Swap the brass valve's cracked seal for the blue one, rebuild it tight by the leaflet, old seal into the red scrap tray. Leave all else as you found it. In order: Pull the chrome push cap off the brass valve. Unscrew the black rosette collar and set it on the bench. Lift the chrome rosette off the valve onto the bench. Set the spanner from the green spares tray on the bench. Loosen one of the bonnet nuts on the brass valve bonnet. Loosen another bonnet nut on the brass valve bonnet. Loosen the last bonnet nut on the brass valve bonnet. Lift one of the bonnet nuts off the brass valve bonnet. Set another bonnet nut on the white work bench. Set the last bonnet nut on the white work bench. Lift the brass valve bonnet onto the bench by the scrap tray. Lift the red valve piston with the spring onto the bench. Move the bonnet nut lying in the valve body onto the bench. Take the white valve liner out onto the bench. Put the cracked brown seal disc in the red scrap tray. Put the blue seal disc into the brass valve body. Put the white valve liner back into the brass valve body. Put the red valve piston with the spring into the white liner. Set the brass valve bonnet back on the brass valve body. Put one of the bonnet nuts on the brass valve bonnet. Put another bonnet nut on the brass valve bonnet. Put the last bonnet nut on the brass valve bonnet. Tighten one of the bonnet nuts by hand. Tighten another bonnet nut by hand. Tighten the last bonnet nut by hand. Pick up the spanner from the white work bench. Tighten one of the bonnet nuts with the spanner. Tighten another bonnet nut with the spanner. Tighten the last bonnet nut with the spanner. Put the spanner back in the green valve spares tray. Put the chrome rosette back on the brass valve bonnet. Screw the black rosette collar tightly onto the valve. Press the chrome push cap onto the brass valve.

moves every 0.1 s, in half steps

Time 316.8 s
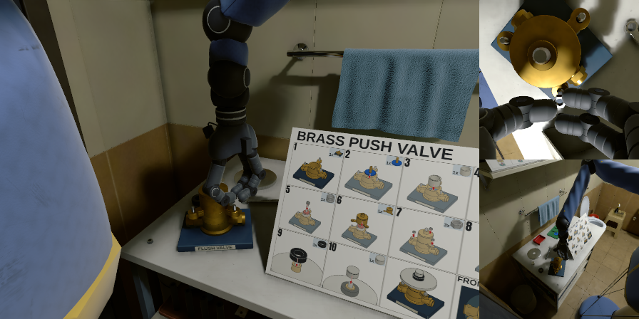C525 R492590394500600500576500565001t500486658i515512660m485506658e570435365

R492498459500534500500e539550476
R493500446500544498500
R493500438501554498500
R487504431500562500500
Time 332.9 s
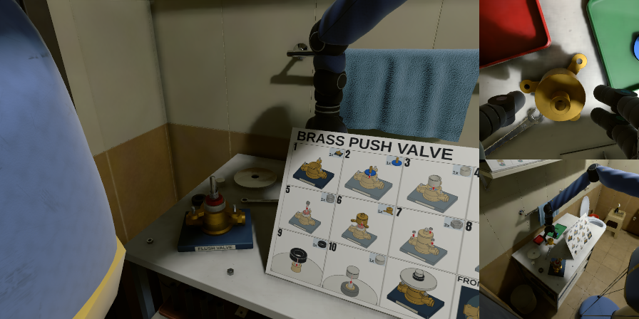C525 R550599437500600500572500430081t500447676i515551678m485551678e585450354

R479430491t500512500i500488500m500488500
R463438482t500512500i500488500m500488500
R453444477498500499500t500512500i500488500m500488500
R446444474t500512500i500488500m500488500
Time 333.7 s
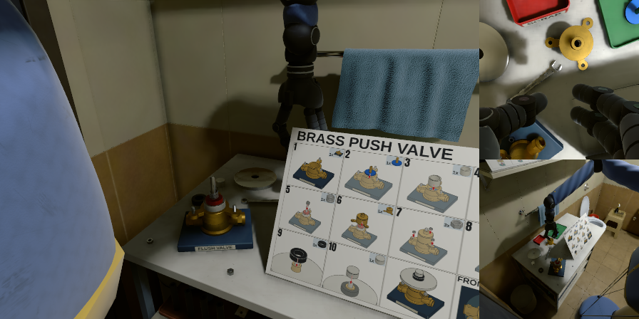C525 R530575428502600500572499430025t500476677i515523678m485524678e586434352

R430468492t500502500i500498500m500498500e466480529
R424480500500500498500t500504499i500497499m500497499e458490537
R420490501t500512496i500490497m500490497
R419496497498500499500t500501500i500499500m500499500
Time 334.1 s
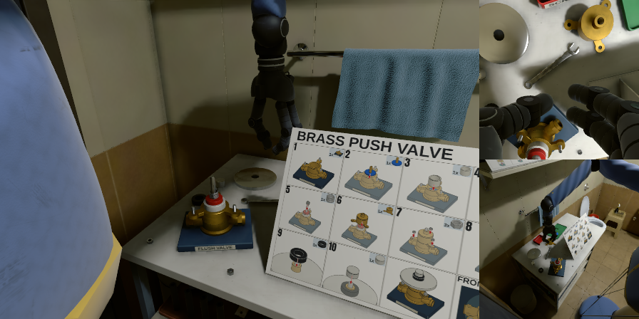C525 R514571428503600500572497430011t500484674i515518676m485518676e578431359

R424498484t500506498i500495499m500495499
R428498468t500494503i500503502m500503502
R433496455500500498500
R438496447
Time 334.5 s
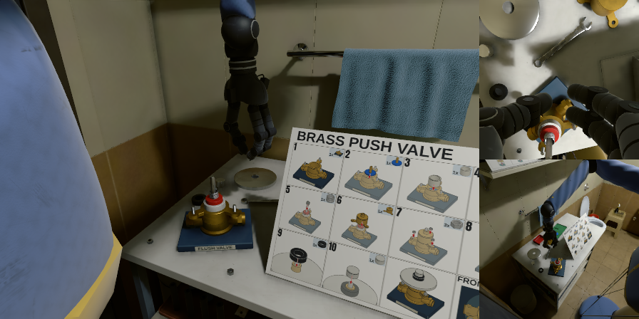C525 R499571420504600499572496430018t500479676i515519678m485520678e572432364

R437498445e479504515
R437498445
R442498450500500498500
R448498455
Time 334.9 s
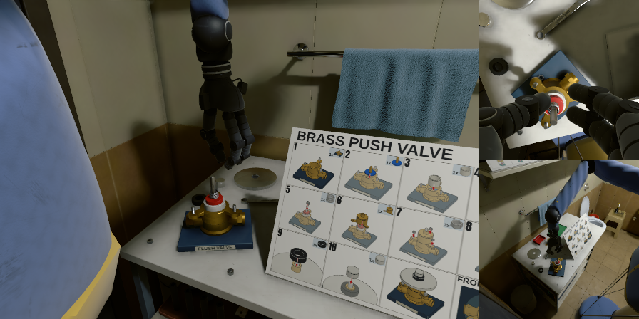C525 R486571409505600499572496430019t500479677i515520678m485520678e567432368

R453498460
R462498464
R471498472
R476498479
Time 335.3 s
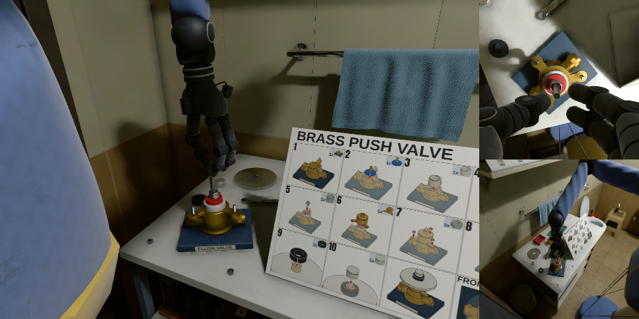C525 R479571403505600499572496430019t500479677i515520678m485520678e564433370

R485498489
R491498496
hold
R498498499500500498500
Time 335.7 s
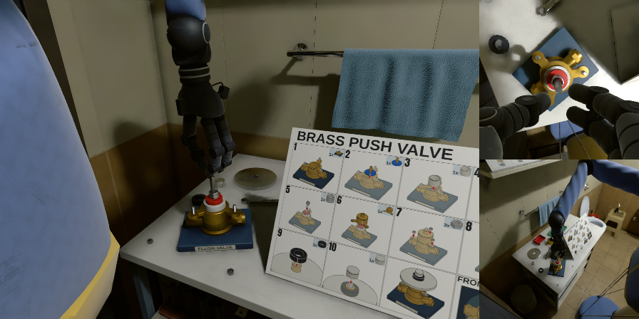C525 R478571402505600499572495430019t500479677i515520678m485520678e563434371

hold
hold
R495512497e497506503
R495526497
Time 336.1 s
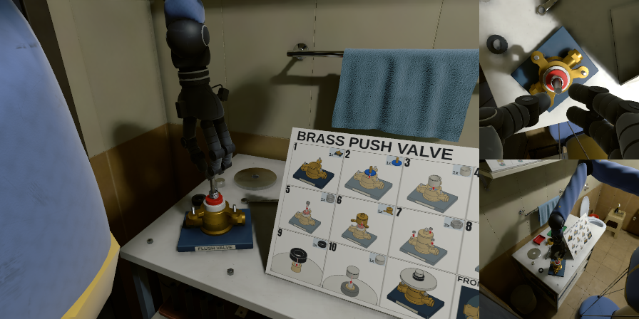C525 R478573402506600499572495430019t500479677i515520678m485520678e561434371

R496534499
R498534499
R498526499
R497516497
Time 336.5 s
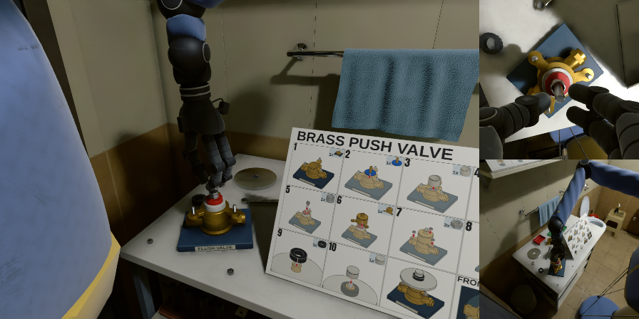C525 R478580402506600498572495430019t500479677i515520678m485520678e561439373

hold
hold
Rt500504500i500496500m500496500
Rt500505500m500495500
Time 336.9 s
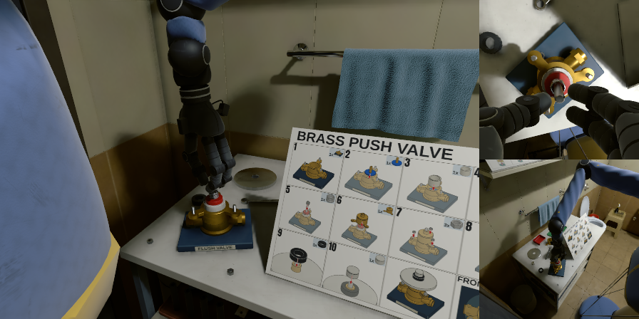C525 R478581401506600499572495430016t500480677i515518678m485519678e561440373

R498498500t500505500i500495500
Rt500505500i500495500m500495500
Rt500505500i500495500m500495500
Rt500505500i500495500m500495500
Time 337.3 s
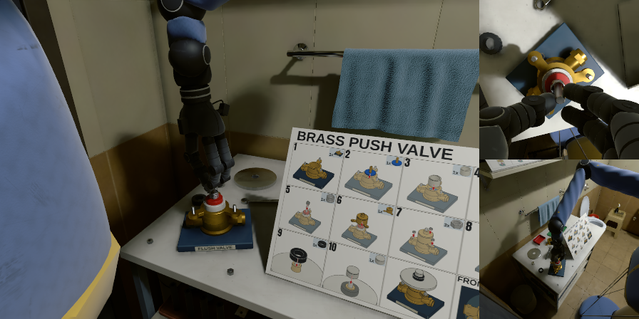C525 R478581402506600499572495430005t500486677i515514678m485513678e561440373

Rt500500499i500500499m500495500
Rt500499499i500500499m500495500
Rt500503499i500497499m500500499
Rt500507498i500495499m500499499
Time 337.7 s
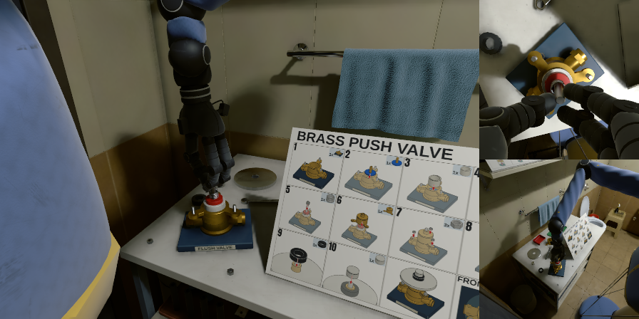C525 R478581402506600499572495430003t500486677i515514678m485509677e561440373

Rt500509497i500493498m500497498
Rt500509497i500492498
Rt500507497i500491497
hold
